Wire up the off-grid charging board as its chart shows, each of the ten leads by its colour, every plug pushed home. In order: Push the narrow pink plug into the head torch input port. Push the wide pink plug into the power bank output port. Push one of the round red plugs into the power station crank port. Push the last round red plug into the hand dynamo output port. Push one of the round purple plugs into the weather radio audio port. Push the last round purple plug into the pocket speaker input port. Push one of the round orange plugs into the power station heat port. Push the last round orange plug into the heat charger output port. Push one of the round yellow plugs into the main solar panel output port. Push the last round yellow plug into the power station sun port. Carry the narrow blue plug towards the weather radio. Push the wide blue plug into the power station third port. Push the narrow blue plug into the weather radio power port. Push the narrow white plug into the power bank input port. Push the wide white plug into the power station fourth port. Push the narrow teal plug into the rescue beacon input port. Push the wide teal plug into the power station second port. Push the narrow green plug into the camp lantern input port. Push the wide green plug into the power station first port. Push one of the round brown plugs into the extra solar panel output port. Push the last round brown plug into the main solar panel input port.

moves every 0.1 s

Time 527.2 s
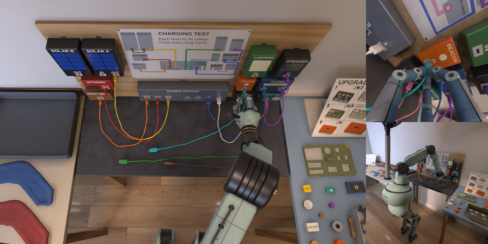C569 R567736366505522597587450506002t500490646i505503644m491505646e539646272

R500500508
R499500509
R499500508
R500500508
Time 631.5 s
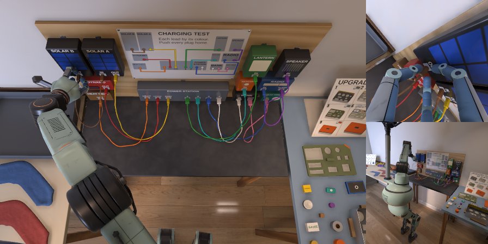C569 R405706373501559581587460528023t500480647i517510646m484510647e458637262

R500504500
hold
hold
Rt500505500i496498500m504497500
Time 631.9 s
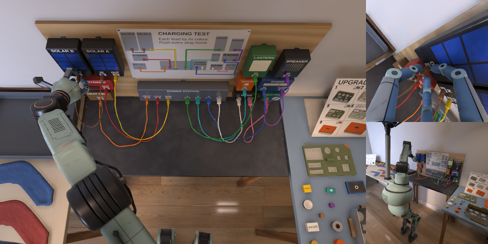C569 R405707373501559581587460528023t500480647i516510646m484510647e458637262

hold
Rt500506500i496498500m505497500
Rt500506500i496497500m505497500
Rt500501500m501500500
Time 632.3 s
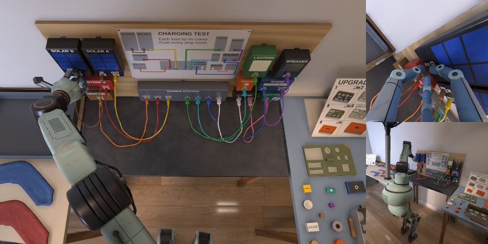C569 R405707373501559581587460528012t500486648i512507647m487508648e458637262

Rt500502499i499499500m503498499
Rt500507496i494496496m510494494
Rt500513493i487493491m517490489
Rt500516492i484491489m520488487
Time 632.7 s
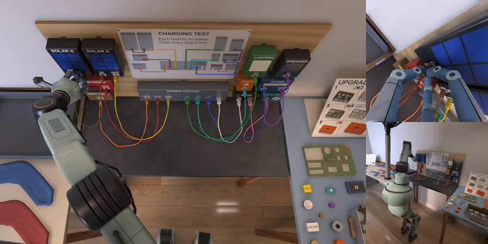C569 R405707373501559581587460528004t500488646i504502642m490508646e458637262

Rm517487488
Ri492495495m517486488
Rt500509495i497498498m511488492
hold
hold
Rt500510495
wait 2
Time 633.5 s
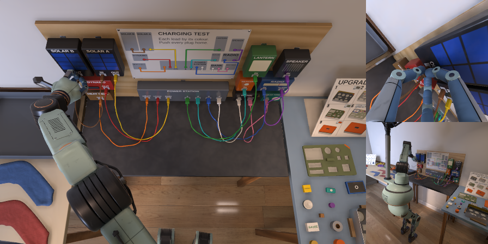C569 R405707373501559581587460528004t500488646i504502642m490508646e458637262

R499501504501504500500t500512494i494497497m514486490
R498501508501506500500t500513493i493497496m514485489
R501501508501497500500t500514492i493497496m516485488
R504502507501489500500t500516491i492496495m519484486
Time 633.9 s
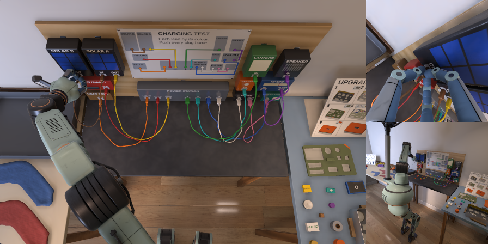C569 R405707374504558581588459524003t500488646i502502640m488507646e457639262

R503503506503494500500t500518490i491495494m522483484
R500503505504503500500t500519489m523483483
R499502506499504500500
R499501507494502500500m522484484
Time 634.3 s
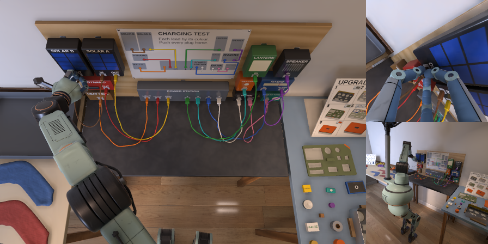C569 R405707374500556583587459528002t500488646i502501640m488506646e458638262

R499501507497504500500
R498502507502506500500
R499503507502502500500
R501503507501496500500
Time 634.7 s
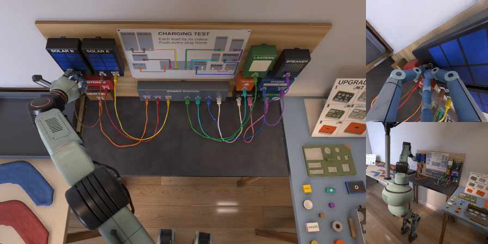C569 R405707374504558581588459524002t500488646i501501640m488506646e456640263

R502503507501495500500
Ri492496495m522483483
hold
hold
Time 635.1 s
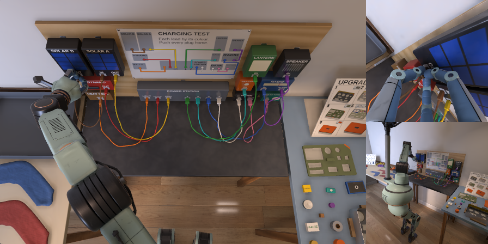C569 R405707374501557582587459528002t500488646i501501640m488506646e458638262

R500502504t500510495i496498498m512491493
R500502502t500501500i499500500m501500500
R500502501t500498500i502501500m498501500
R500502501t500496500i504502500m497502500
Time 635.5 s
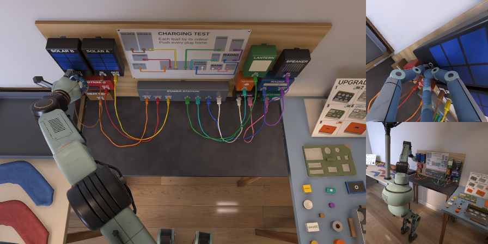C569 R405707374501557582587459528004t500486646i502501640m487508646e458638262

R500502500t500494500i509505503m495502500
R500501498t500493500i513508505m495503500
R500498496t500496500i511507505m497502500
R500496494i508505503
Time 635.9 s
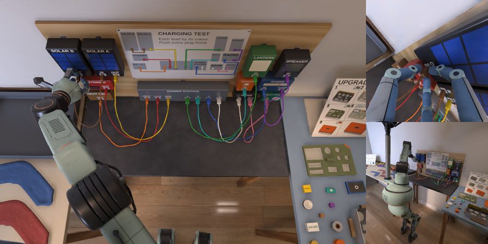C569 R405707373501557582587459528021t500479646i513508644m482510646e458637262

R500492489i504502502
R501487483499500500500t500494500i508504501m494503500
R505484478t500489500i512507501m490506500
R510485473t500494500i506504500m495503500
